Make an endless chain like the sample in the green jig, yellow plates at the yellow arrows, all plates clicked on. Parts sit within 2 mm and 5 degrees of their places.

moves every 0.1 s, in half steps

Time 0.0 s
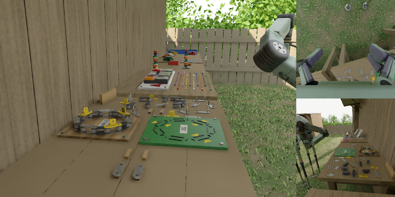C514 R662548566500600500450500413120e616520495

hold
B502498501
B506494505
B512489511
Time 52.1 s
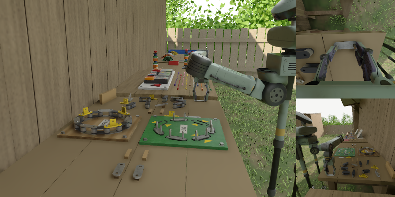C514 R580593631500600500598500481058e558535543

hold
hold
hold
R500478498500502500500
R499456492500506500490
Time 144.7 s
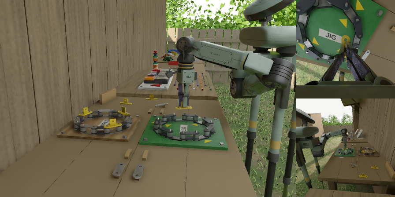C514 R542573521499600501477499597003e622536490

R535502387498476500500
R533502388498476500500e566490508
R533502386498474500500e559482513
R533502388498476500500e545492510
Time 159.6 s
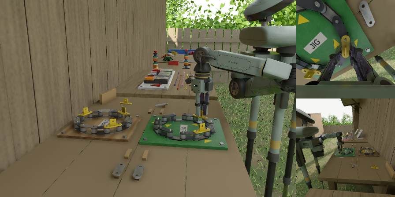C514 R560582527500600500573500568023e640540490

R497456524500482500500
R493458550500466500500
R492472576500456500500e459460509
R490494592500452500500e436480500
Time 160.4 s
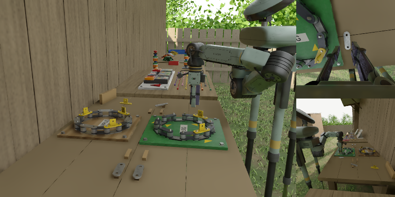C514 R557582554500600499526501597034e622530492

R499544506e485532486
R500530502e487534487
R500516500e493522492
R500512500500498500500e497510497
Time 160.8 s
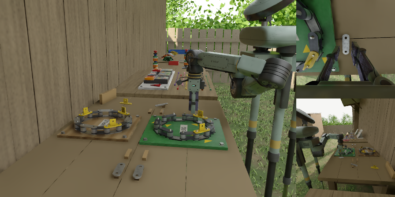C514 R557589554500600500519500598034e619536490

hold
hold
hold
R500500502500500500496
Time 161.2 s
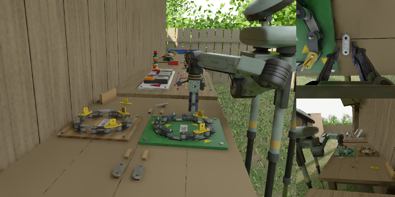C514 R557589554500600500518500598034e619536489

R500504502
R500518502
R500530500
R500528500
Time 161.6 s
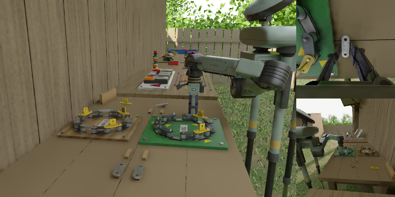C514 R557594555500600500518500598030e618537489

R500520500
R500510500
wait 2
R500502500
hold
R500504500500498500500
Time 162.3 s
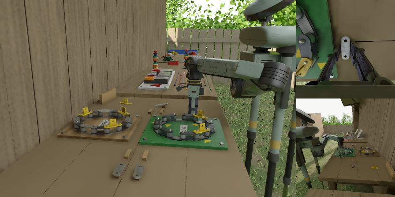C514 R557596555500600500518500598030e618538489

hold
R500504500500500500500
hold
R500504500500500500490
R500504500500500500490
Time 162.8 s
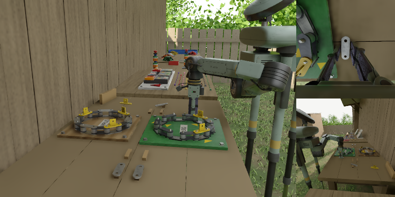C514 R557596555500600500518500598030e618539489

R500504500500500500490
R500502500500500500490
hold
hold
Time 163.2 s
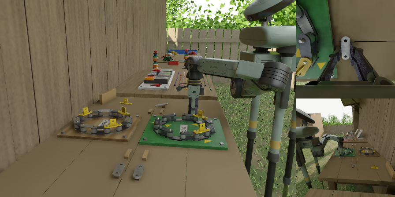C514 R557596555500600500517500598023e618538489

hold
hold
R500482500500508500500
R501460496500518500500
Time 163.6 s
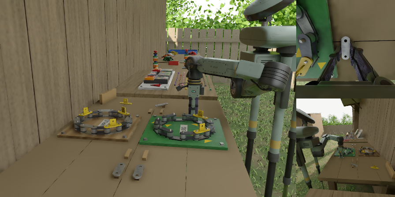C514 R557594555500600500520500598023e618538489

R503442488500532500500
R505430477500548500500
R509432459500556500500e527506498
R512444443498558498500e545496500
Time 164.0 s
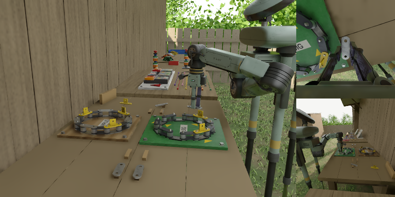C514 R558580550499600500550500587023e622540488

R513460431498558498500e560488505
R514474425500558500500e574486510
R518486420500560500500e577488513
R518494420498558500500e565496512
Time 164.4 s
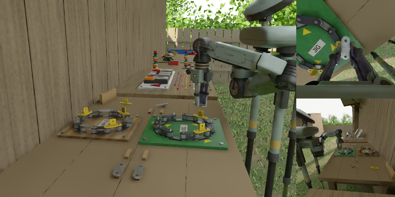C514 R561574534500600501582500557023e637538490

R516498418498558500500e560494515
R516500419498558500500e554498514
R518502418498560500500e548500513
R515504421500558502500e543504511
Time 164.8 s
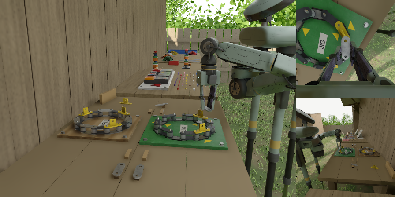C514 R565574516500600500599500516023e649538493

R513514433500552500500e533504509
R510524447498544500500e525504508
R506526471498528500500e519496508
R502522490e515492507
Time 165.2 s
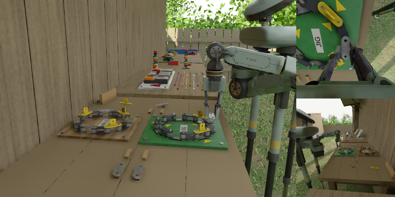C514 R567578504500600501599500485023e655538495

R500516500e507496504
R500510500e504500501
hold
R500502502
